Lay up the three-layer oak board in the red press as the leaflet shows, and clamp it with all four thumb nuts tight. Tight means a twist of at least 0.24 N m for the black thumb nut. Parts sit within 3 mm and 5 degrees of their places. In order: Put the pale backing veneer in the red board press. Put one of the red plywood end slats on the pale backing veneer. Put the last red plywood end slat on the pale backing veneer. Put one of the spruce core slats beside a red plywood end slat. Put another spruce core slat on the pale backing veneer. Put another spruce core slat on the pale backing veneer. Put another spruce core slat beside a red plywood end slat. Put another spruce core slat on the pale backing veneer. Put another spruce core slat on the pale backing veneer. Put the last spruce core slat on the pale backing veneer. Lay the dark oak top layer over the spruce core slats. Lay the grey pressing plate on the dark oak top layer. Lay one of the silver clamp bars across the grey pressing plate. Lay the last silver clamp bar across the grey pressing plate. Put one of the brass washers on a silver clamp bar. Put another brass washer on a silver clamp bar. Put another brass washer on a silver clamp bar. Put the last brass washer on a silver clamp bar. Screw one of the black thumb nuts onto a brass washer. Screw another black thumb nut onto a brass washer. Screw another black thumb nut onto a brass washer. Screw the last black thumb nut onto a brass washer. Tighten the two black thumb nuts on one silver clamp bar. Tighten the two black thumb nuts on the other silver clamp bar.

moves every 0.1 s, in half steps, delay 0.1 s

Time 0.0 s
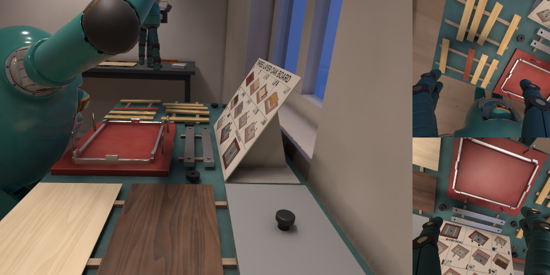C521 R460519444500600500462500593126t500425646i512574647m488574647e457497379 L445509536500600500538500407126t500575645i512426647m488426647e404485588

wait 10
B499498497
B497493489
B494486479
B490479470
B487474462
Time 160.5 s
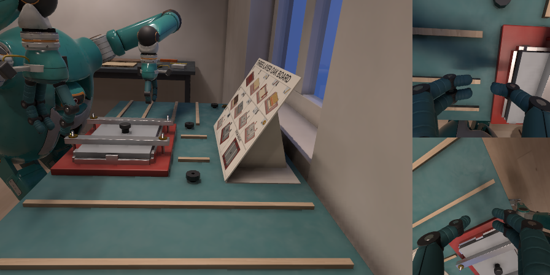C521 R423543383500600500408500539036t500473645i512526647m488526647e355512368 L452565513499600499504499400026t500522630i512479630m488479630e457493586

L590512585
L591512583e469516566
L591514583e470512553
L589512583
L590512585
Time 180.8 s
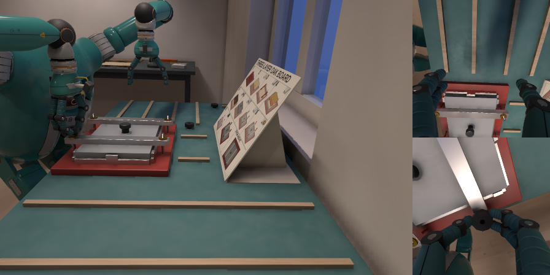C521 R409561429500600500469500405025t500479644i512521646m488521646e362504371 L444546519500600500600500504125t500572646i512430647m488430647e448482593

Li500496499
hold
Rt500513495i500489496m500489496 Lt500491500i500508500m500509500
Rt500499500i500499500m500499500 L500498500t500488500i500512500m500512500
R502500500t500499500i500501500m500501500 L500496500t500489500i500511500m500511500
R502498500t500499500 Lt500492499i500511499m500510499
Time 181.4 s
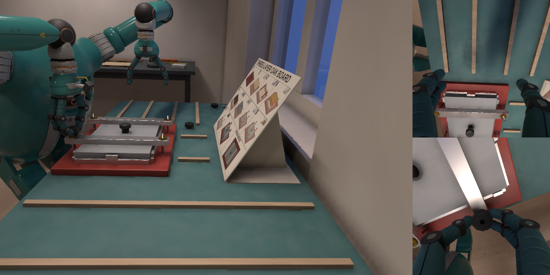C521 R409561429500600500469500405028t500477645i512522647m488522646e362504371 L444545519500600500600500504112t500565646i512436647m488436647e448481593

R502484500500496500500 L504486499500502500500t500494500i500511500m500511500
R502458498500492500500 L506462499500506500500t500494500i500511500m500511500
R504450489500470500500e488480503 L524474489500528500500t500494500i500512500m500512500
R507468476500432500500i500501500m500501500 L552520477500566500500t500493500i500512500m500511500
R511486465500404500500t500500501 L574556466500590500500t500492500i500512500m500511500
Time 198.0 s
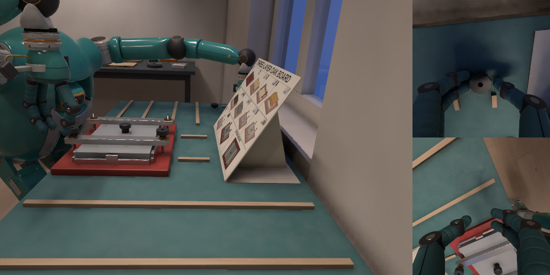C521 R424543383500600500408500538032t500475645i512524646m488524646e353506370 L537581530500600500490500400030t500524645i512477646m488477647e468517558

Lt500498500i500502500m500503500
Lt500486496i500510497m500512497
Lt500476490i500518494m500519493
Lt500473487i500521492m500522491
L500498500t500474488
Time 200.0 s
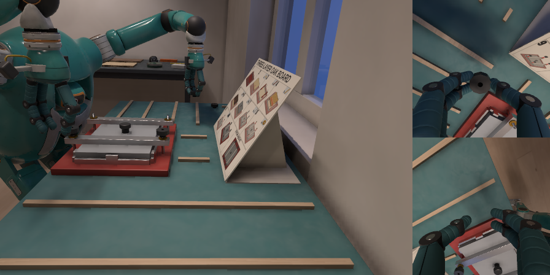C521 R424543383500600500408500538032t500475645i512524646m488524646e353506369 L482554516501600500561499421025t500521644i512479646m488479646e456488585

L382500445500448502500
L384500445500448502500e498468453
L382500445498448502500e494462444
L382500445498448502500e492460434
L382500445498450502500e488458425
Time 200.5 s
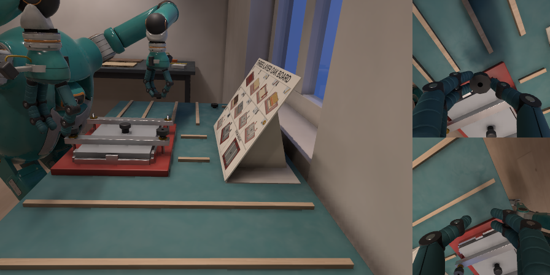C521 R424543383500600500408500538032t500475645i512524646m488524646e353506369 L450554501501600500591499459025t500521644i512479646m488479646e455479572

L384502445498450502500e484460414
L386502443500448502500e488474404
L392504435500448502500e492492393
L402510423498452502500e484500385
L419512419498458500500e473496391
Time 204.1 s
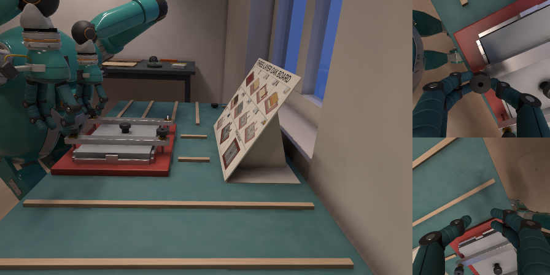C521 R424543383500600500408500538032t500475645i512524646m488524646e353506369 L408562471500600500580500440025t500521645i512479646m488480646e452482528

L498502498500614498500
L498502498500614498500e511528494
L498502500500614500500
L498500500500614500500
L498502500500612498500
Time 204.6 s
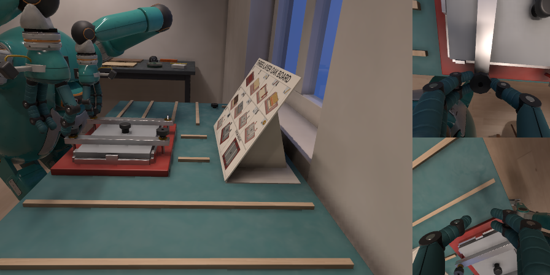C521 R424543383500600500408500538032t500475645i512524646m488524646e353506369 L408563471500600500475500403025t500521645i512480646m488480646e456491527

L498502502500612498500t500476489e507522496
L498500502500614500500
L498502502502614500500
L499502504500612500500
L499500504500612500500
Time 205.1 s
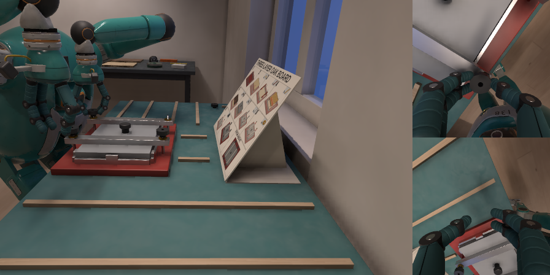C521 R424543383500600500408500538032t500475645i512524646m488524646e353506369 L407563471500600500406500466025t500521645i512479646m488480646e458499526

L501500504500612500500e506520501
L501502504502612500500
L503500503500612498500
L503500503500614500500
L503502503502614500500i500519493
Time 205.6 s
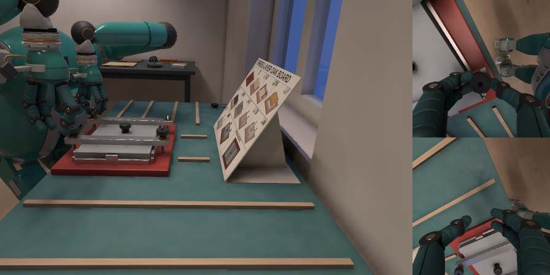C521 R424543383500600500408500538032t500475645i512524646m488524646e353506369 L407563471500600499425500566025t500521645i512479646m488480646e460506525

L505500503502612498500t500476489m500520492e504518499
L505500503500612498500
L505502503500610500500
L504500501502600500500
L504500501502584498500e502506500
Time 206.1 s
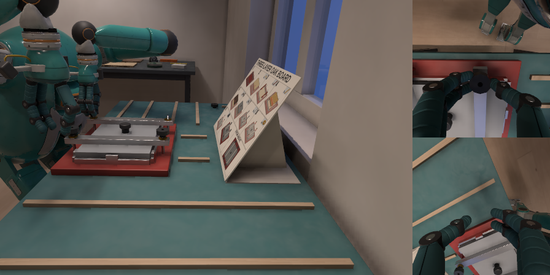C521 R424543383500600500408500538032t500475645i512524646m488524646e353506369 L407563471500600500518500598025t500521644i512479646m488480646e460512524

L504500501500550498500
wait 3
Lt500487496i500510497m500511497
L504498501t500499500i500501500m500501500
Lt500502500i500499500m500499500
L504494501t500503500i500498500m500498500
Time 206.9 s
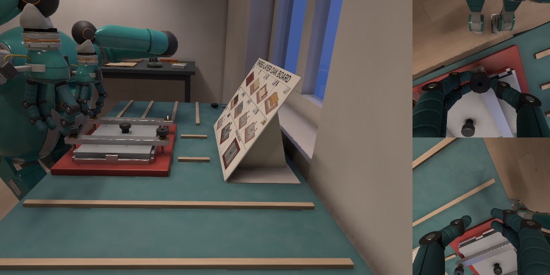C521 R424543383500600500408500538032t500475645i512524646m488524646e353506369 L408563471500600499540500592028t500522645i512477646m488477647e460512524

L505472503t500503500i500497500m500497500
L510448510500490500500t500505500i500496500m500495500
L537444537500462500500t500505500i500496499m500495499
L565452564500434500500i500497500m500496500
L578468579500420502500t500503500i500499500m500498500
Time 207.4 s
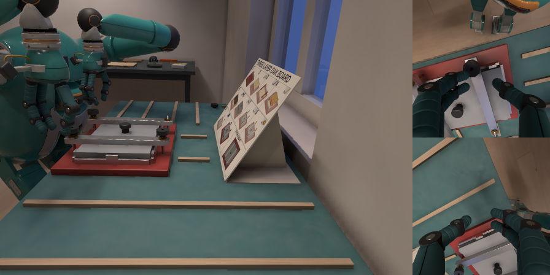C521 R424543383500600500408500538032t500475645i512524646m488524646e353506369 L416551479500600499514501599040t500528645i512471646m488472646e463505536

L581480585500414502500e519482629
L584490586502412500500e510486635
L584496586502414500500e497490631
L584498586500414500500
L584500586500412500500
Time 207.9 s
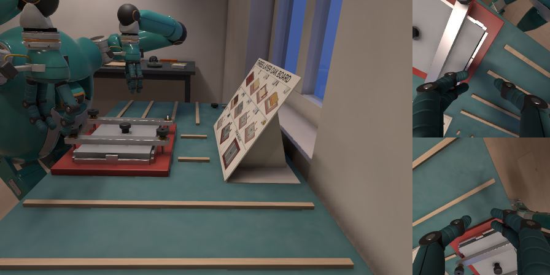C521 R424543383500600500408500538032t500475645i512524646m488524646e353506369 L439548503500600499436500577042t500530645i512471646m488471647e465502572

L586500586502412500500
L586500586502414500500
L583500584500414500500e455494594
L584500586500414500500
L584498586500414500500
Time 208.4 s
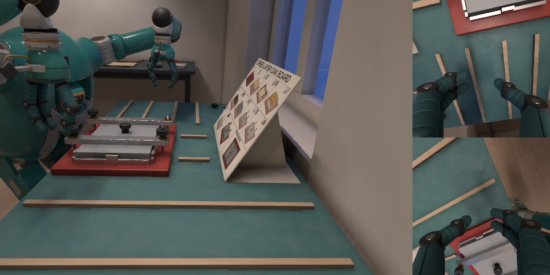C521 R424543383500600500408500538032t500475645i512524646m488524646e353506369 L463548527500600499400500503042t500530645i512471646m488471647e454502600

L584502586502414500500
L585506584502414500500
L583512584500414500500
L581524583500416498500
L581536581502418498500
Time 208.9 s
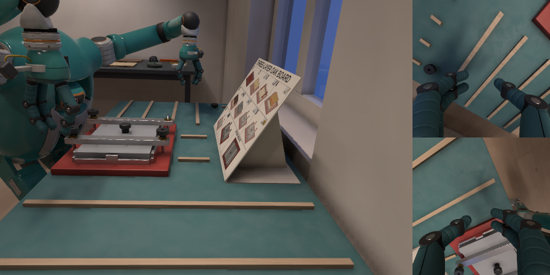C521 R424543383500600500408500538032t500475645i512524646m488524646e353506369 L488552553500600499436499423042t500530645i512471646m488471647e445504612

L578550577502422500500
L575558574500424500500e495508507
L572562570500428498500
L568560567502432498500
L554550554502444500500
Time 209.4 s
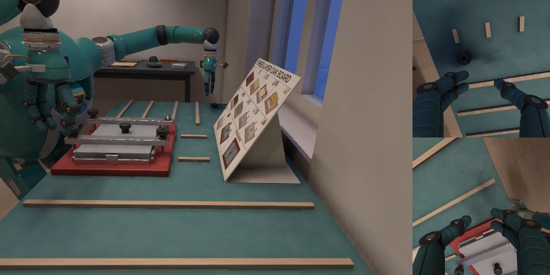C521 R424543383500600500408500538032t500475645i512524646m488524646e353506369 L507568573499600500501500400042t500530645i512471646m488471647e445508614

L539536537500460498500
L520518518500480498500
L507506505
hold
hold
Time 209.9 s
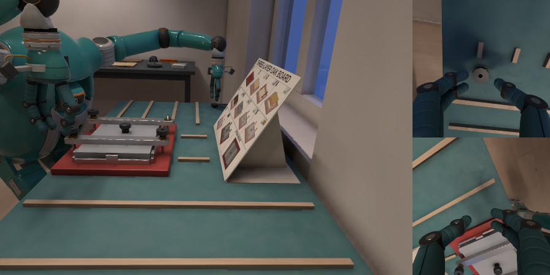C521 R424543383500600500408500538032t500475645i512524646m488524646e353506369 L511572577500600500514500401042t500530645i512471646m488471647e446510613

L498518498
L496538499
L498542498
L500536500500498500500
L500522500
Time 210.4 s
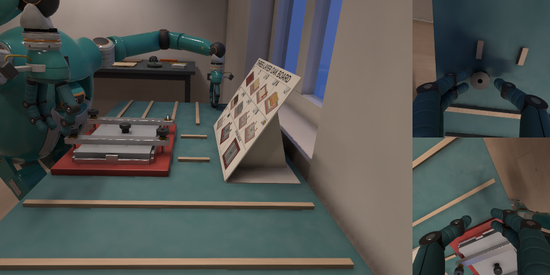C521 R424543383500600500408500538032t500475645i512524646m488524646e353506369 L511580577500600500514500401042t500530645i512471646m488471647e446512613

hold
hold
hold
Lt500493500i500508500m500509500
Lt500498500i500501500m500502500
Lt500489498i500508499m500509498
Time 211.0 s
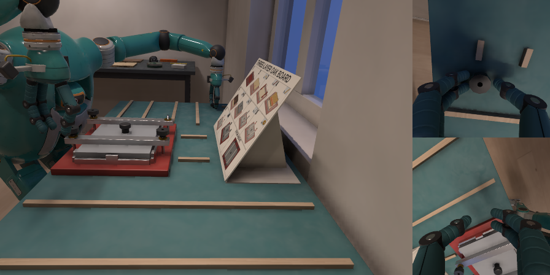C521 R424543383500600500408500538032t500475645i512524646m488524646e353506369 L511581577500600500515500401034t500526645i512475646m488475647e446512613

Lt500496501i500504500m500505500
Lt500497501
Lt500498500i500502500m500502500
Lt500486494i500510497m500510496
Lt500476489i500518494m500518493
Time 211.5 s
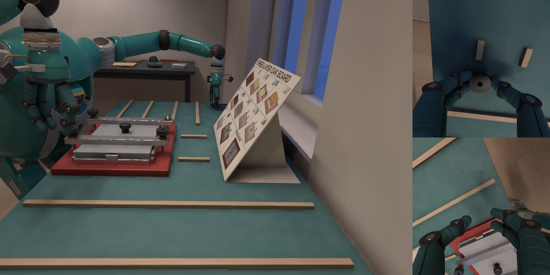C521 R424543383500600500408500538032t500475645i512524646m488524646e353506369 L511581577500600500515500401027t500522645i512478646m488478646e446512613

L500496500t500474487i500520492m500521491
L500486500t500474488i500521492m500523491
L497472497
L496460493500496500500t500477490i500519493m500521492
L488454474500482500500t500483494i500514496m500517495
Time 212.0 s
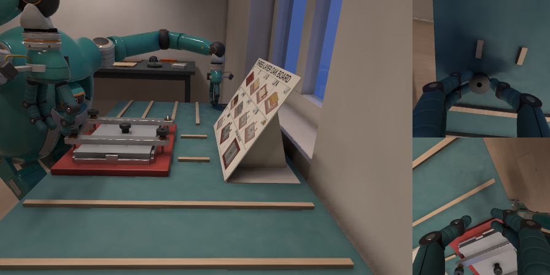C521 R424543383500600500408500538032t500475645i512524646m488524646e353506369 L510575576500600500516500401025t500521644i512479646m488478646e446511613

L476452444500460500500
L466452419500444500500
L461450404500436500500t500480493i500515495m500518494e519482473
L457452397500430502500t500477491i500517494m500519493e525480464
L455460393500426502500t500475489i500519493m500521492
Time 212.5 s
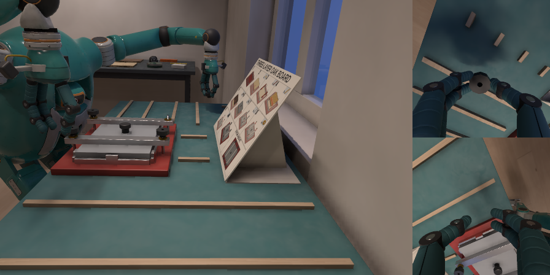C521 R424543383500600500408500538032t500475645i512524646m488524646e353506369 L501562554500600500563500422026t500521645i512479646m488478646e450506608

L454472391500424500500t500474488i500520492m500522491
L456480389498422500500t500475488
L453488387498422502500t500475489i500519493
L453496387498422502500e536490427
L453500387498420500500
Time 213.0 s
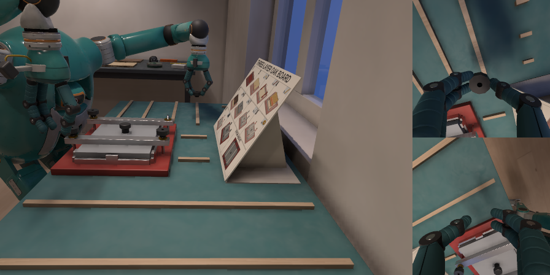C521 R424543383500600500408500538032t500475645i512524646m488524646e353506369 L489557523500600501599500484025t500521644i512480646m488478646e459504591

L453500387498420500500
L453500387500422500500
L453500387500422500500
L453500387498422500500
L454500389498422500500e505484397
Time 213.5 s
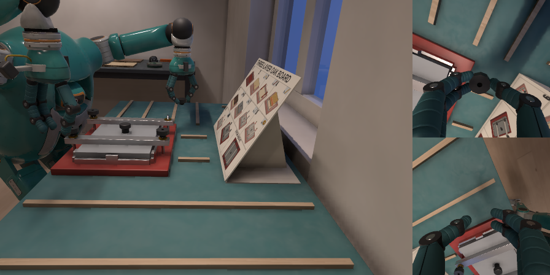C521 R424543383500600500408500538032t500475645i512524646m488524646e353506369 L474557489500600501579500561025t500521644i512480646m488478646e466503565

L459500402498430500500
L468498425498446500500
L480500453498466500500
L494500481t500478491i500517494m500520493
Lt500483494i500513496m500516495
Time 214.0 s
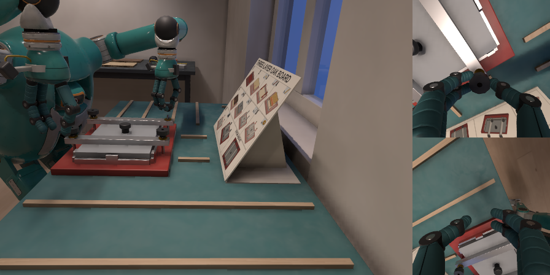C521 R424543383500600500408500538032t500475645i512524646m488524646e353506369 L468557474500600500553500585025t500521644i512480646m488478646e465500549

L500500502
hold
L500504500500496500500
L502512500500490500500
L502516500500488500500
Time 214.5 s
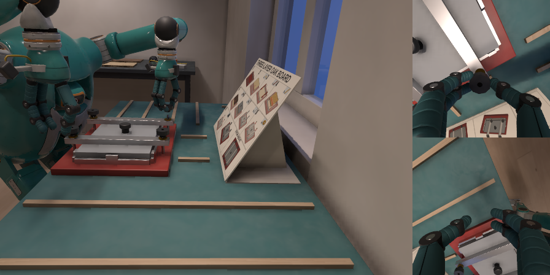C521 R424543383500600500408500538032t500475645i512524646m488524646e353506369 L469559474500600500549500587026t500522645i512479646m488478647e465501549

L502514502500486500500
L500508502500486500500
L497504503500486500500
L496502499500486500500
L499502496500486500500
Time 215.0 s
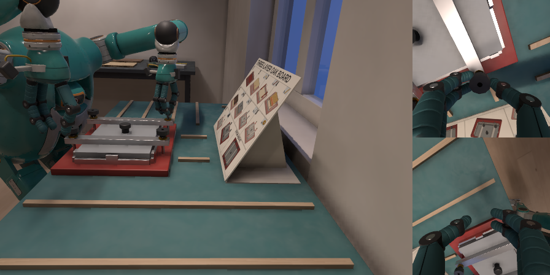C521 R424543383500600500408500538032t500475645i512524646m488524646e353506369 L468560474500600500537500593026t500522645i512479646m488478647e465501549

L501504496500486500500t500483494i500512496m500515495
L500506500500486500500
L500508502500490500500
L500510502
L500508502
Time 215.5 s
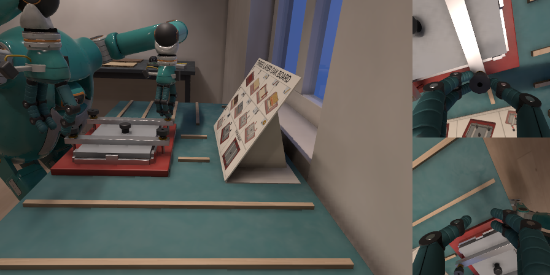C521 R424543383500600500408500538032t500475645i512524646m488524646e353506369 L468562474500600500529500596026t500522645i512479646m488478647e465502549

L500504500
Lt500481492i500514495m500517494
Lt500478491i500516495m500519493
Lt500476489i500518494m500521492
R497502515500496500500t500495500i500505500m500505500 L500502500500520500500
R493504542500488500500 L502502500500554500500
R488508570500480500500 L502502500500582500500
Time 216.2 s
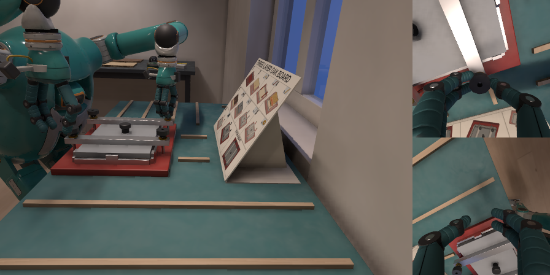C521 R423544387500600500406500535038t500471646i512527647m488527646e353506369 L468563474500600500546500589025t500521645i512480646m488478646e466503549

R484510596500472500500i500502500 L502502500500602500500
R481512612502468500500 L502502498500610500500
R482512616502468500500 L502502498500612500500
R482512616502468502500e551500508 L501502496500614498500e503504495
R480512617502466502500e566502514 L499502496500614498500
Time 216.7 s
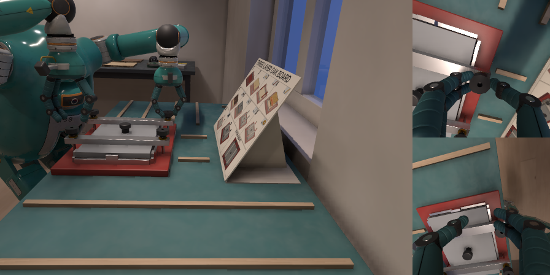C521 R418547417500600499400500506041t500470646i512529647m488528646e362507370 L469563474500600500600500507025t500521645i512480646m488478646e466506549

R480512617502466500500e578508518 L497502497500614498500
R480512617502466502500e589510524 L497502497500614500500
R479512615502468502500e599502540 L497502497500614500500
R479514615502468502500 L495502497500612498500
R478514615502466500500 L493502497500612498500
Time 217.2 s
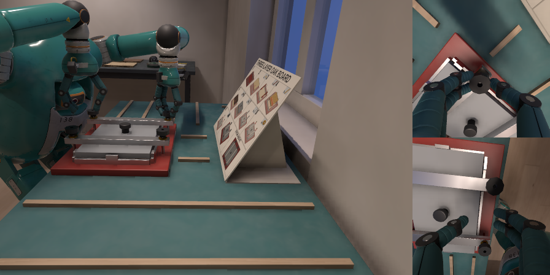C521 R412551449500600499403500474042t500470646i512529647m488528646e388508380 L469563473500600500553500415025t500521645i512480646m488479646e467508548

R479512613502468500500 L493502497500614500500
R482510598502472500500e586494578 L494502499500614500500
R485508575500478500500e563494564 L494502499500614500500
R490504547500486500500e537496541 L492502502500614500500
R496502519 L492502502500612500500
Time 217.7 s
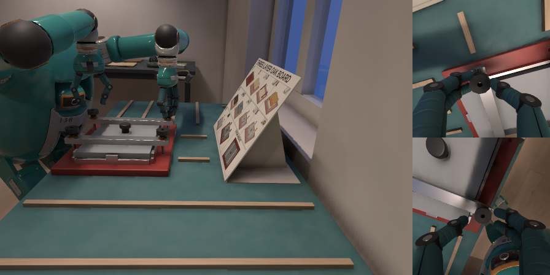C521 R408553472500600499412500452042t500470646i512529647m488528646e409507398 L468563473500600500442500419025t500521645i512480646m488479646e467511547

L495502503500614500500
L495502503500614500500
L495502505500614500500
L495502505500614500500
L497502505500612500500
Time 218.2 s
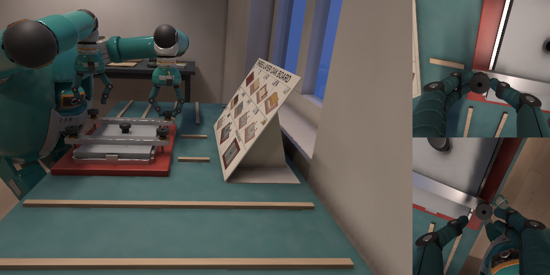C521 R408553472500600500412500452042t500470646i512529647m488528646e409507398 L468563473500600499400500502025t500521645i512479646m488478646e467514548

L499502506502612500500e500500502
L499502506502614500500
L501502506502614500500
L501502506502606502500
L501502504502594502500
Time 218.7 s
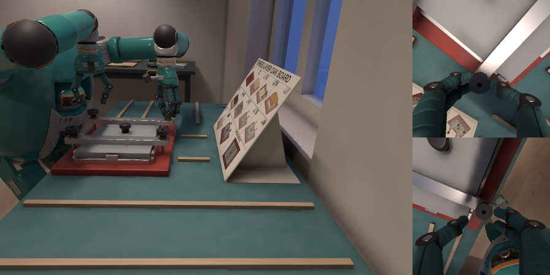C521 R408553472500600500412500452042t500470646i512529647m488528646e409507398 L468563474500600500452500588025t500521644i512479646m488478646e468515548

L501502504500568500500
L501502504500532500500
hold
L500502502t500476489i500519493m500522491
hold
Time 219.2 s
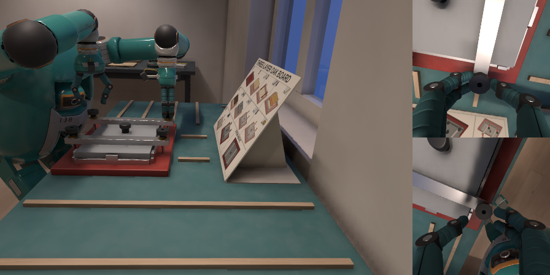C521 R408553472500600500412500452042t500470646i512529647m488528646e409507398 L468563474500600499482500598025t500521644i512479646m488478646e468516548

R500504500500482500500t500503500i500498500m500499500 L500500500t500487496i500510497m500512497
R497512495500452502500t500506498i500496499m500496499 L500498498t500501500i500500501m500500501
R497518495500426502500t500502500i500498500m500499500 L499498496t500501500i500498500m500499500
R497520497500410500500t500499500i500501500 L499500496500496500500t500502500i500497500m500497500
R498522500500410500500i500501501 L500500498500478500500t500502499i500496499m500496499
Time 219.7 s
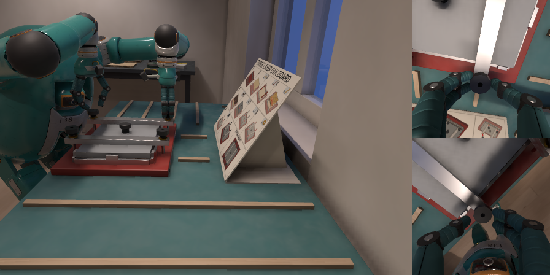C521 R407557471500600500454500411037t500472645i512527646m488527646e411514398 L468563474500600500478500598031t500524645i512477647m488476647e468516548

R500526500500418500500i500501500e504532501 L500500498500446500500t500502500i500496500
R500520500500440500500e502522500 L500500498500418500500t500502500m500498500
R500510500500472500500 L498500500500400500500i500498500
L498500500500390500500t500502500i500498500m500499500
L500498500500388500500
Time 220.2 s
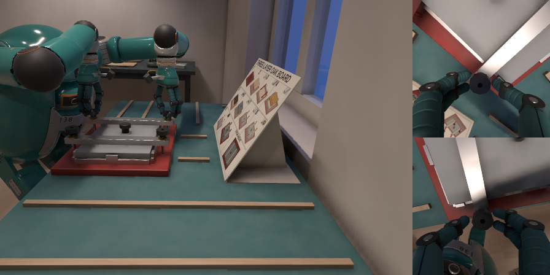C521 R407561471499600500488500401038t500472645i512527646m488527646e411520399 L468563474500600500417500556036t500527645i512473646m488473647e467514547

L500500498500388500500t500502501e498486502
L500500498498388500500
L500500500500388500500
L500500500500388502500
L500500498500388500500
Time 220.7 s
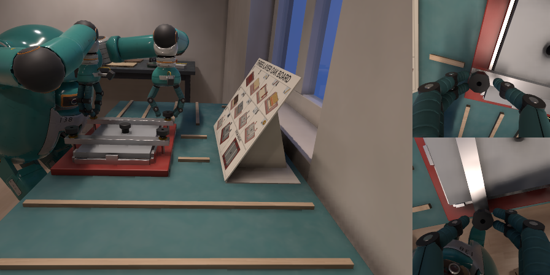C521 R407561471499600500488500401038t500472645i512527646m488527646e411520399 L468563473500600500416500445039t500529646i512473647m488473646e467512547

L502500498500388500500
L502500500498388500500
L502500500498388500500
L500500500500388500500e498486500
L500500500500388500500
